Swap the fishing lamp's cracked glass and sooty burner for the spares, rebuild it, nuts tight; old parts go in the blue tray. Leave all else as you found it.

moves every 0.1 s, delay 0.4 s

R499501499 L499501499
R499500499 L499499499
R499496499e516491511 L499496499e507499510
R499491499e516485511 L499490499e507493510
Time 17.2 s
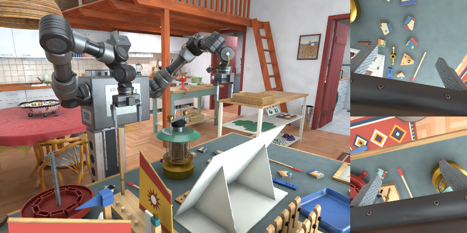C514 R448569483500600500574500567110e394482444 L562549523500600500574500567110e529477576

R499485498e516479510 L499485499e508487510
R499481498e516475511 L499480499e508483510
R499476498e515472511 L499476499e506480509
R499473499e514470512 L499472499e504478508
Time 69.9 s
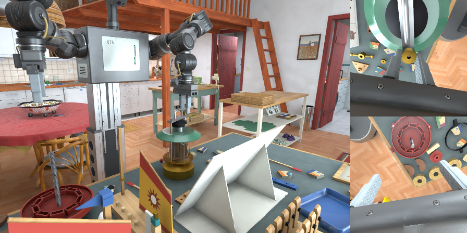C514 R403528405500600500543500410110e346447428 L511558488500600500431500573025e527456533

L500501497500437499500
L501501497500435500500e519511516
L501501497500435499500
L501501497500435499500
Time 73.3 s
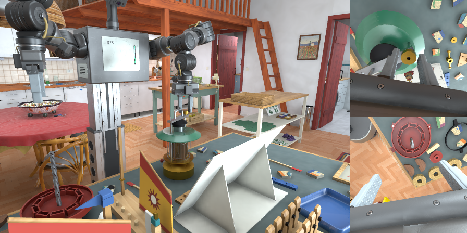C514 R403528404500600500543500410110e346447428 L511558487500600500595500531035e532467535

L499492498500565500500e506481515
L500499499501564500500e506486513
L501501499501563500500
L501502499500563500500
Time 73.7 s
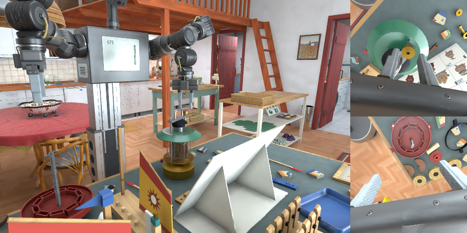C514 R403528404500600500543500410110e346447428 L512552487500600500595500469035e531459535

L500500498500563500500e505486513
L499500498500563500500
L499500498500562500500
L500501498500563500500
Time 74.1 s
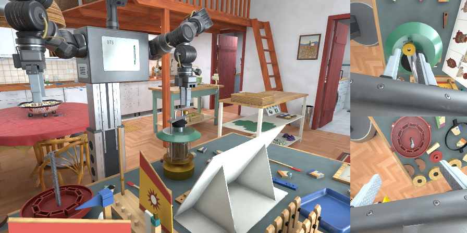C514 R403528404500600500543500410110e346447428 L511550487500600501539500408030e528453535

L500501499500563500500e510494513
L500501499500563500500e514500513
L500502498500563500500
L501502498500564500500e514502513
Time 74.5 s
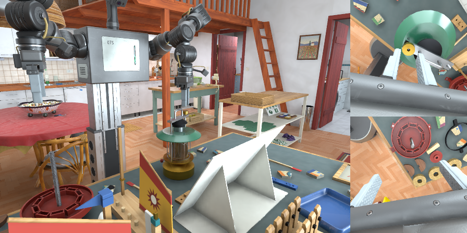C514 R403528404500600500543500410110e346447428 L511549487500600500458500409030e525448535

L500501498501564500500
L499501498501563500500e513500513
L500500498500563500500
L500501499500563500500e515500514
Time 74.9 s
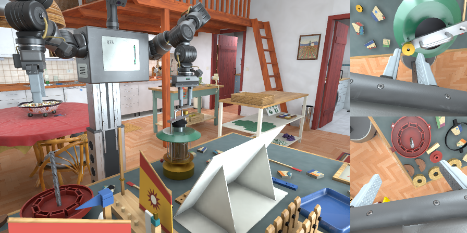C514 R403528404500600500543500410110e346447428 L512550487500600500405500470030e524447535

L500501499500563500500e514500514
L500502499500563500500e514500514
L500501498500563500500e513500513
L500500498500563500500
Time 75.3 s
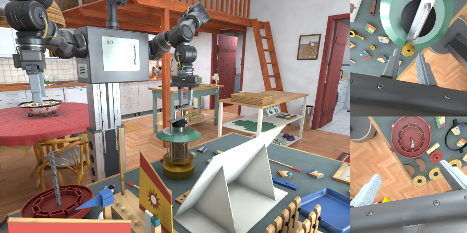C514 R403528404500600500543500410110e346447428 L512550487500600500414500551030e524447535

L499501498501563500500
L499503499501551500500
L500507499500528500500
L500512499500510500500
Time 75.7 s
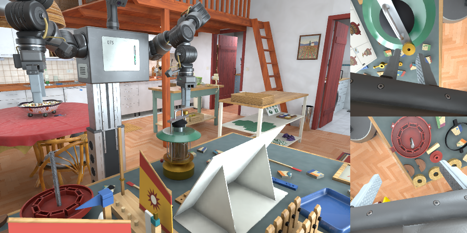C514 R403528404500600500543500410110e346447428 L512550487500600500491500600030e524447535

L500517498
L501518498
L500517498
L499512499500499500470
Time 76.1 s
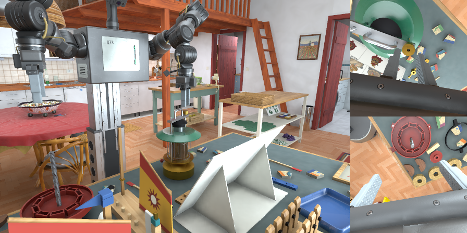C514 R403528404500600500543500410110e346447428 L512550487500600500545500589030e522445534

L499506498
hold
L500502499
hold
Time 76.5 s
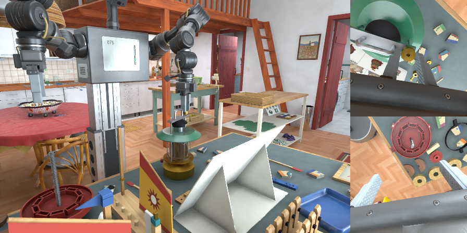C514 R403528404500600500543500410110e346447428 L512556487500600500546500589030e523450532

hold
L500502499500477500500
L500502499500453500500
L500502499500438500500
L500502499500436500500
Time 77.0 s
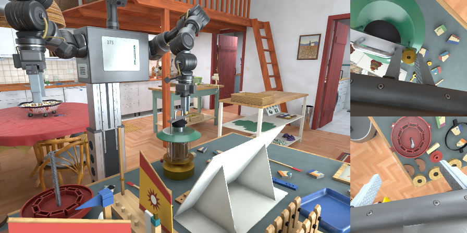C514 R403528404500600500543500410110e346447428 L512558487500600500545500589025e523451532

L500502498500436500500e520511515
L500502498500435500500
L500502498500435500500
L500502498500436500500
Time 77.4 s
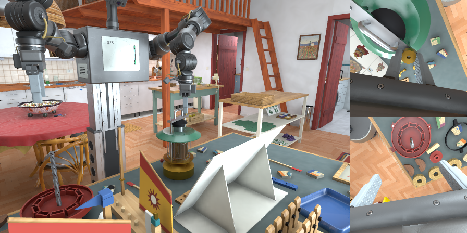C514 R403528404500600500543500410110e346447428 L512558487500600500499500600025e526453533

L500502498500435500500
L500502498500435500500
L501502498500435500500e518512515
L501502498500435500500
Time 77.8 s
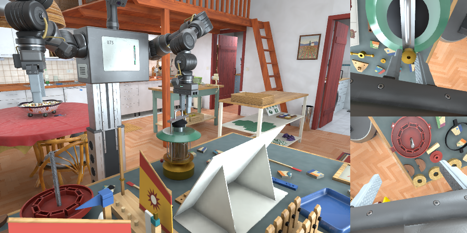C514 R403528404500600500543500410110e346447428 L512558487500600500425500566025e528458534

L501502498500435499500
L501502498500435500500e513503514
L501502498500435500500
L501502498500435500500e511497513
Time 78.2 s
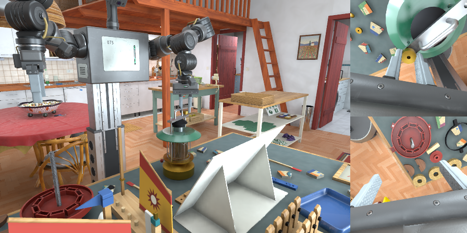C514 R403528404500600500543500410110e346447428 L512558488500600500401500488025e531463535

L501502498500435500500
L501502498500436500500e511498513
L501502498500436500500e512499514
L501502499500436500500
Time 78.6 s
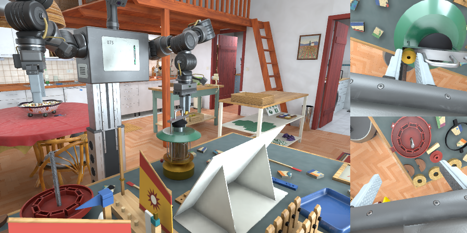C514 R403528404500600500543500410110e346447428 L511557487500600500453500412025e532465535

L501502499501435500500e513501514
L501502499500436500500
L501502499500436500500e512498514
L501502499500436500500e513501514
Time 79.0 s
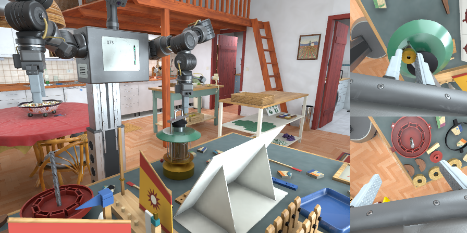C514 R403528404500600500543500410110e346447428 L511557487500600500524500403025e532465535

L501502499501436500500e512498514
L501502499501440500500e512498514
L501502499500459500500
L501502499500482500500
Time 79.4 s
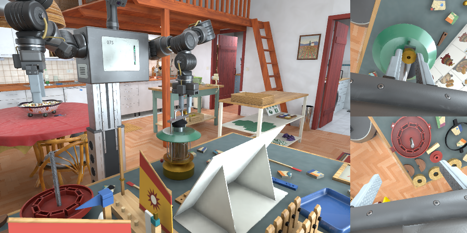C514 R403528404500600500543500410110e346447428 L512557487500600500593500464025e532465535

hold
hold
L500502499500500500510
hold
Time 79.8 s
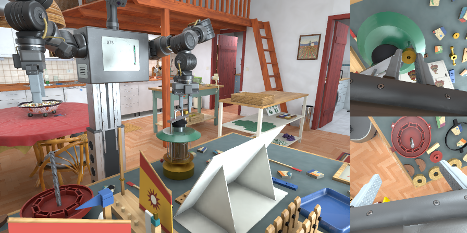C514 R403528404500600500543500410110e346447428 L512557487500600500596500529025e532465535

hold
hold
L500499498500505500500
L499492498501525500500
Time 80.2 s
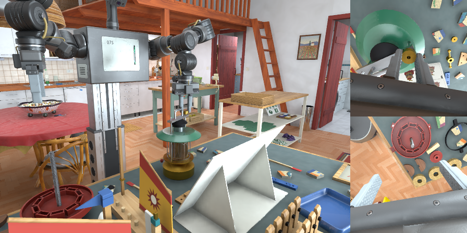C514 R403528404500600500543500410110e346447428 L512557487500600500595500531026e532465535

L499485498501548500500
L499480498500563500500e505472516
L500481499500566500495e505471517
L500487499500566500500e505476516
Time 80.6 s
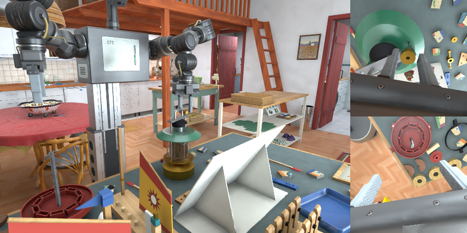C514 R403528404500600500543500410110e346447428 L512558487500600500596500529035e532465535

L500495499500565500500e505484513
L500501499500564500500e505486513
L500501498500563500500
L499501498500563500500
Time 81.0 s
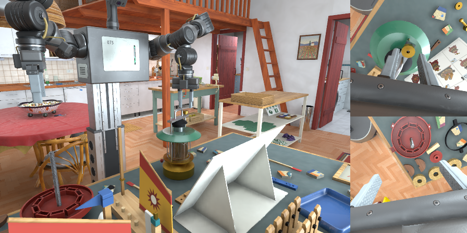C514 R403528404500600500543500410110e346447428 L512551487500600500591500460035e529456535

L499501498500563500500
L500501498500563500500
L500501499500563500500e509494512
L500501498500563500500e513499513
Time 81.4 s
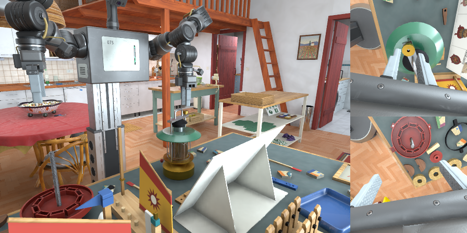C514 R403528404500600500543500410110e346447428 L512549488500600500530500405030e526450535

L500501498500563500500
L500501498500563500500e514501513
L500501499500563500500
L499501499500563500500e515502514
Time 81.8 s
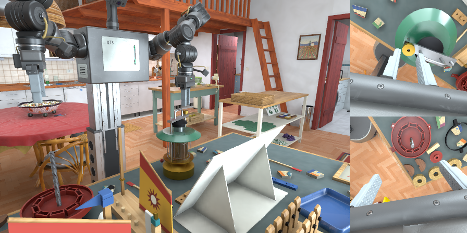C514 R403528404500600500543500410110e346447428 L512549487500600500449500414030e524447535

L500501499500563500500
L500501498500564500500e514502513
L500501498500563500500
L500501498500563500500e512498513
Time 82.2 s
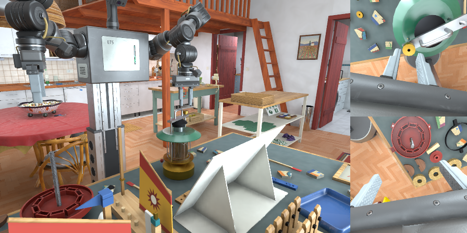C514 R403528404500600500543500410110e346447428 L512549487500600500402500481030e524447535

L500501499500563500500e513499513
L500501499500564500500e513500513
L500501498500563500500e513500513
L500501498500564500500
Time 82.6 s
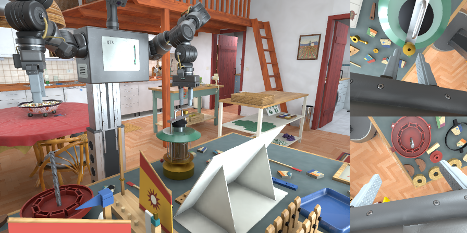C514 R403528404500600500543500410110e346447428 L512549487500600500420500560030e524447535

L499501498500560500500
L499505499501540500500
L499510499
L500515498500503500500
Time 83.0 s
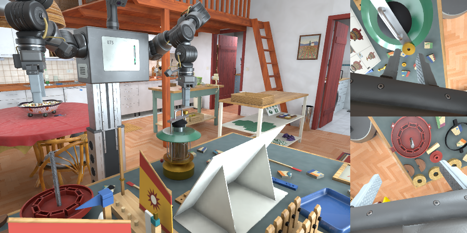C514 R403528404500600500543500410110e346447428 L512549487500600500491500600030e524447535

L500518498
L501517498
L500515499500500500470
L500509499
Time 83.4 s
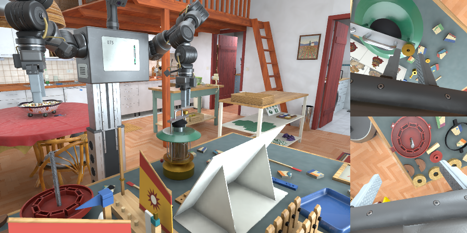C514 R403528404500600500543500410110e346447428 L512551487500600500546500589030e522446534

hold
hold
hold
hold
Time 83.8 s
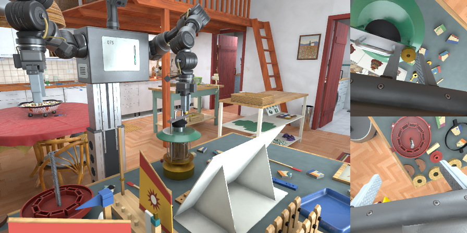C514 R403528404500600500543500410110e346447428 L512557487500600500546500589029e523450533

L500503499501476499500
L500503499501453499500
L500503499501438500500
L500503499500436500500
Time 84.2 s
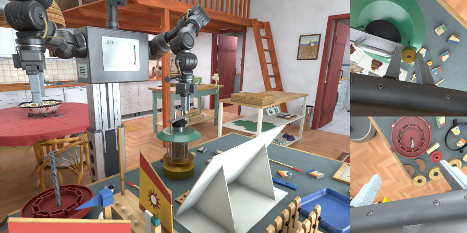C514 R403528404500600500543500410110e346447428 L512557487500600499546501589025e523450533

L500503499500435500500
L500503498500435500500
L500503498500435500500
L500503498500436500500
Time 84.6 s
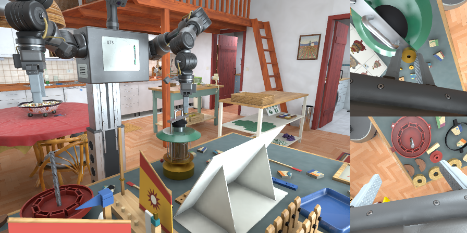C514 R403528404500600500543500410110e346447428 L512557487500600500490500599025e525453533

L500503497500435500500e519511516
L500503497500436500500
L501503497500436500500
L501503497500435500500
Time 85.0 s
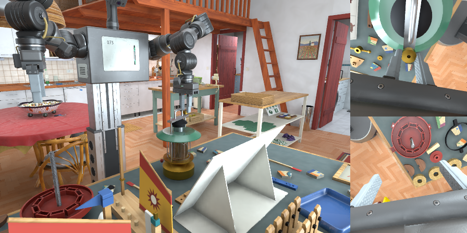C514 R403528405500600500543500410110e346447428 L512557488500600500418500558025e529459534

L501503497500435500500e515507514
L502503497500435500500e513502514
L502503497500435499500e512501513
L502503497500435499500e513501514
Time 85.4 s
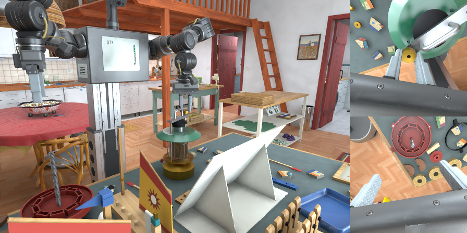C514 R403528405500600500543500410110e346447428 L512557488500600500402500478025e531463535

L502503498500435500500e514502515
L503503498500435500500e512499514
L503503498500435500500
L503503499500436499500e512501513
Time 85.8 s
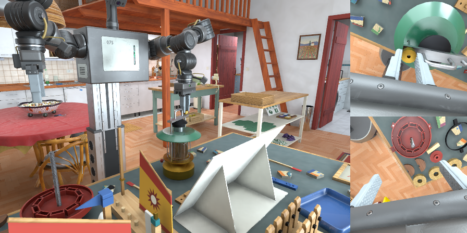C514 R403528405500600500543500410110e346447428 L511557488500600500452500412025e532465535

L503503499500435499500e512501513
L502503499500435500500e512500513
L502503499500435500500e512500513
L502503500501435500500
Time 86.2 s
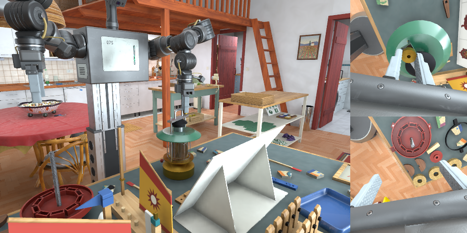C514 R402528404500600500543500410110e346447428 L511557487500600500534500406025e532465535

L502503500501435500500e511499513
L502503500501439500500
L501503500501458500500
hold
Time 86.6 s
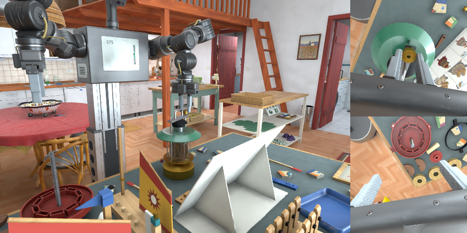C514 R403528404500600500543500410110e346446428 L511557487500600500593500462025e532465535

hold
hold
hold
L501503500500499500510
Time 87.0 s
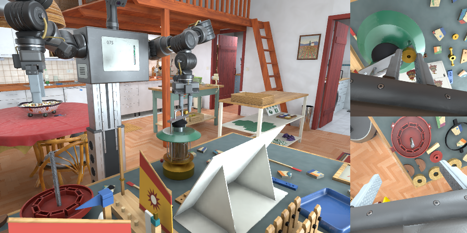C514 R403528404500600500543500410110e346447428 L512557487500600500596500528025e532466535

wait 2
L501503500501500500500
hold
L499501498
L499496498500513500500e510491514
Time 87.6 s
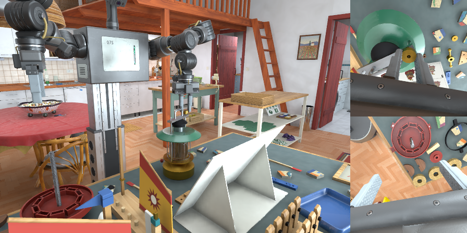C514 R403528404500600500543500410110e346447428 L512557487500600499596500530026e533466535

L499489498500537500500e508481515
L499482499500557500500e506473516
L499480499500566500500
L500484499500566500495
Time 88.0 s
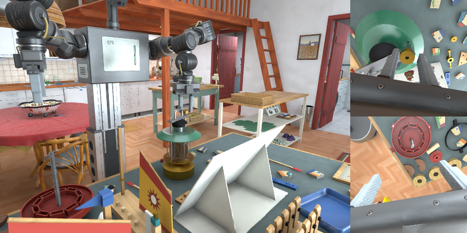C514 R403528404500600500543500410110e346447428 L512557488500600500596500530035e532466535

L500491498500565500500
L499499498500564500500e504485512
L499501498501564500500
L500501498500563500500
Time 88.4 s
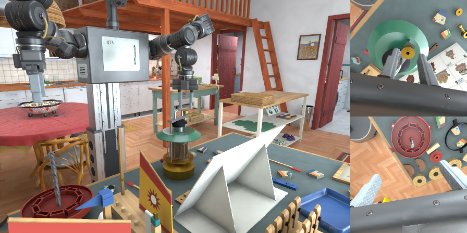C514 R403528404500600500543500410110e346447428 L512552487500600500595500469035e530458536

L500501498500563500500
L500501499500563500500e504486511
L500501499500563500500
L500500498500563500500e509493513
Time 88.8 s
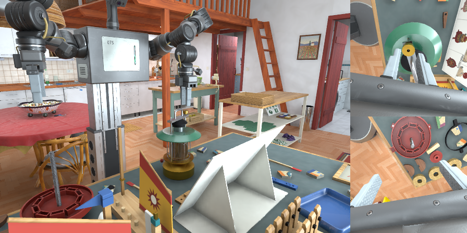C514 R403528404500600500543500410110e346447428 L512549487500600500538500408030e527452536

L500501498500563500500e513500514
L500501498500564500500e514501514
L500501499500563500500e513499513
L500501499500563500500e513499513
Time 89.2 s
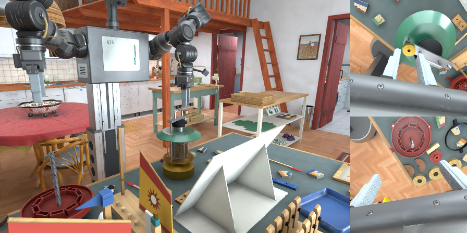C514 R403528404500600500543500410110e346446428 L512549487500600500457500410030e524447535

L499502499500563500500e513500513
L499502498500564500500e513500513
L499501498500564500500e513499513
L500501498500563500500e513499513
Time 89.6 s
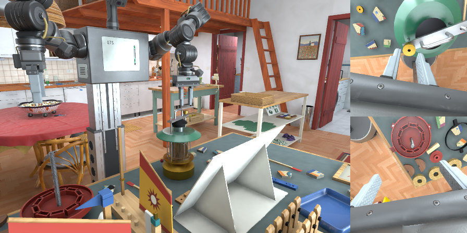C514 R403528404500600500543500410110e346447428 L512549487500600500404500471030e524447535

L500501498500563500500e513500513
L500501499500564500500e513500513
L500501498500563500500
L500501499500564500500
